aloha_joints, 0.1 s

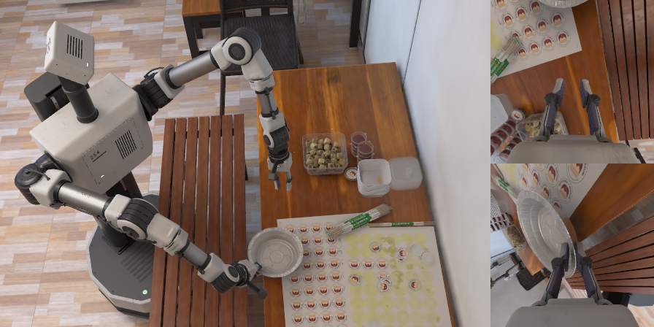R joints 99 -20 49 57 -50 -18, 670 101 66, -1 64 -77, 0 -77 -64, 11. L joints 136 31 112 -38 -14 -51, 536 366 128, 23 -15 -96, -88 -46 -14, 28. Torso joints 629. Camera 1296 -398 1831, -45 36 -82, 72 69 -9
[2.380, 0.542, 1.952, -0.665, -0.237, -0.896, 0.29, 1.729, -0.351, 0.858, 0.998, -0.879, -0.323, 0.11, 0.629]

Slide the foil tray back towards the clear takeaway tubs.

[2.358, 0.442, 2.018, -0.725, -0.073, -0.857, 0.29, 1.730, -0.352, 0.859, 0.999, -0.878, -0.323, 0.10, 0.629]
